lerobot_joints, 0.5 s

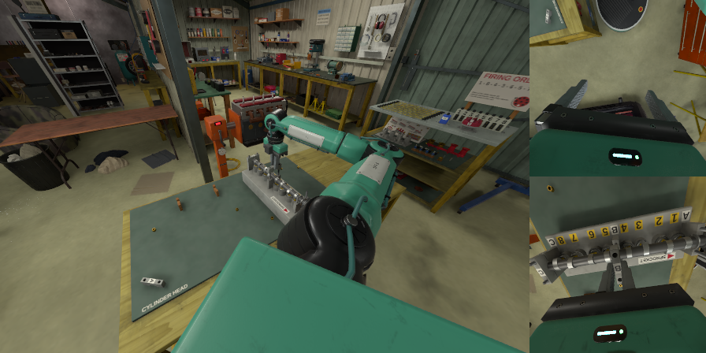R joints 112 111 -105 103 -96 97 113, 321 -700 206, 0 0 -100, -86 51 0, 13. L joints 160 55 -115 110 -43 110 -91, 378 296 574, -1 0 -100, -57 82 1, 110. Torso joints 721. Base. Head -66 38. Camera 88 -80 664, 32 -71 -62, -91 -41 0
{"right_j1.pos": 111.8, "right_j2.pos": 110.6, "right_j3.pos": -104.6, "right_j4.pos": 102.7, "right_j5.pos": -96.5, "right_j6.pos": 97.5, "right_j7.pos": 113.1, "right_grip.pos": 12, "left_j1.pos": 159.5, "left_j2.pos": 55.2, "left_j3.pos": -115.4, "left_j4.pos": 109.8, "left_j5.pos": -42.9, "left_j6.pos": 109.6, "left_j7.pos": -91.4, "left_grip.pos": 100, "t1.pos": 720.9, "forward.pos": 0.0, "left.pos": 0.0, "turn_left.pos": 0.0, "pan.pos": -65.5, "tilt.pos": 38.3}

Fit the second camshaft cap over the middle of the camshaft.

{"right_j1.pos": 111.0, "right_j2.pos": 110.8, "right_j3.pos": -105.9, "right_j4.pos": 102.7, "right_j5.pos": -96.7, "right_j6.pos": 95.5, "right_j7.pos": 113.1, "right_grip.pos": 0, "left_j1.pos": 159.5, "left_j2.pos": 55.2, "left_j3.pos": -115.4, "left_j4.pos": 109.8, "left_j5.pos": -42.9, "left_j6.pos": 109.6, "left_j7.pos": -91.4, "left_grip.pos": 100, "t1.pos": 720.9, "forward.pos": -0.2, "left.pos": -0.1, "turn_left.pos": 0.0, "pan.pos": -65.4, "tilt.pos": 38.3}
